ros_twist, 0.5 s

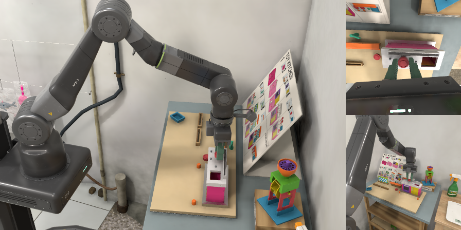R 607 105 136, 0 0 -100, 32 -95 0, 26. Base. Camera 803 -1018 1090, -24 78 -58, 95 30 0

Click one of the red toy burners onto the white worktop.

twist: {linear: {x: 0.000, y: -0.002, z: -0.011}, angular: {x: 0.00, y: 0.00, z: 0.00}}
gripper: {position: 0.000}
cmd_vel: {linear: {x: 0.000, y: 0.000}, angular: {z: 0.000}}
